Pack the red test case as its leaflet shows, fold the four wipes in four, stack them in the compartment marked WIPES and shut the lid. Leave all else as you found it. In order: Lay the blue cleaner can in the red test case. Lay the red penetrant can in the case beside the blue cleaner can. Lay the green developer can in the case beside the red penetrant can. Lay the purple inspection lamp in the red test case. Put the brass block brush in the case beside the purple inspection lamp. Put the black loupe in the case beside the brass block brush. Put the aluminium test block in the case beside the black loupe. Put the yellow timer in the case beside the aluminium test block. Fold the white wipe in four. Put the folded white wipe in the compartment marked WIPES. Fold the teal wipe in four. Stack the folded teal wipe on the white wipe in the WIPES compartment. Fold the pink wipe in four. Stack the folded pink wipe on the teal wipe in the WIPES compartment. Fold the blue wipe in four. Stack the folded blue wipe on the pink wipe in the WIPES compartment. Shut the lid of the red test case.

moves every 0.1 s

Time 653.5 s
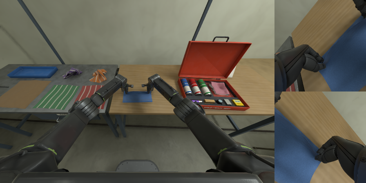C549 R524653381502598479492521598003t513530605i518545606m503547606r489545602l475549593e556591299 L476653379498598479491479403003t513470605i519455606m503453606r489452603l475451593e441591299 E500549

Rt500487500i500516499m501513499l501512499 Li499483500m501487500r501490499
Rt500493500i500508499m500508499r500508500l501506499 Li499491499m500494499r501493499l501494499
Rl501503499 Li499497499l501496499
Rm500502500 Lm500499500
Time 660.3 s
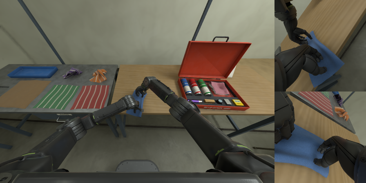C549 R505655371514599492414517549024t513521604i517557606m504558606r490559602l477560591e550591300 L497655336495599484469483406025t513479605i518442605m504442605r490442602l477440592e426607283 E500549

R492500494500492499500i500505500 L509499493500495500500i499501500e508501502
R495498495 L507497495e505497505
R497494496500497500500m500499500 L504494497e501493508
R499489497 L501489499500499500500e498491509
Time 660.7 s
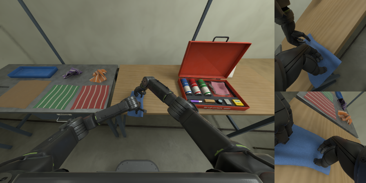C549 R503654370516598493411517542026t513521604i517561606m503558605r490559602l477560591e549590300 L500654335496599484473483405024t513479605i517443605m504442605r490442602l477440592e428607284 E500549

R500486498i500499500 L500486499e497489510
R501483498i500497500 L500483499i500499500e496488511
R500483498i500496500 L500483499e496487511
R500485498 L500485499e497487511
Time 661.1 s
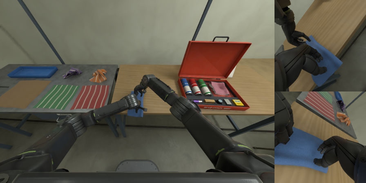C549 R503650370515599493411517542025t513521604i517559606m503557605r490559602l477560591e552590300 L500649334496599484474483405024t513479605i517442605m504442605r490442602l477440592e426603287 E500549

R500487498 L500488499e497488509
L500492499
R500495499
hold
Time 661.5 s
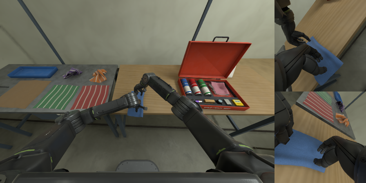C549 R503647370516599493411517542024t513521604i517557606m503557605r490559602l477560591e553589300 L500646334496599484474483405025t513479605i517442605m504442605r490442602l477440592e425601289 E500549

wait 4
L500500500
hold
hold
hold
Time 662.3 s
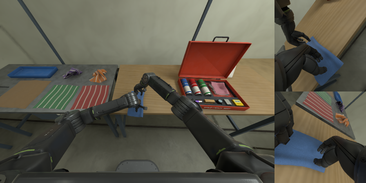C549 R503647370515599493411517542024t513521604i517557606m503557605r490559602l477560591e553589300 L500647335496599484474483405025t513479605i517442605m504442605r490442602l477440592e425601289 E500549

R500497495501504501500t500497500i500503500m500503500r500502500l500503500 L495496499502500500500
R500496492502508502500t500492500i500509500m500509500r500508500l500508500 L488493499505499499500e485493500
R500494489503513504500t500487500i500514500m500514500r500512500l500513500e526512492 L479488499510498498500e472485500
R500492486504516505500t500487500i500513500m500513500r500512500l501510500 L472485500513497497500e463478500
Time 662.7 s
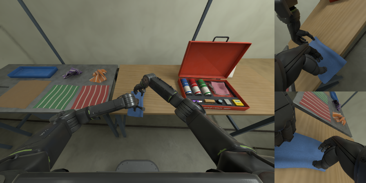C549 R503645368512599494415514551045t513511604i517569606m503568606r490568603l477571592e557592299 L495644335497600490475490404025t513479605i517442605m504442605r490442602l477440592e421599289 E500549

R499491484505518506500l501505500 L467483500515497496500e459480493
R499491483506520507500 L464482500515497496500
R499491482506520507500 L461484500514497497500
R498490482506521507500 L458486500512498497500
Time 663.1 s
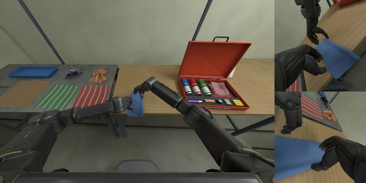C549 R502643363504600499428504569056t513505604i517574606m503574605r490573603l477574592e567597294 L484639336501600507478507403025t513479605i517442605m504442605r490442602l477440592e408593285 E500549

R498491481506520507500 L454489501511498498500
R497493480507520507500l500501500 L452490502510499498500
R496496476508519506500 L450492502509499498500
R495499473510519505500l500501500 L451492502509499498500
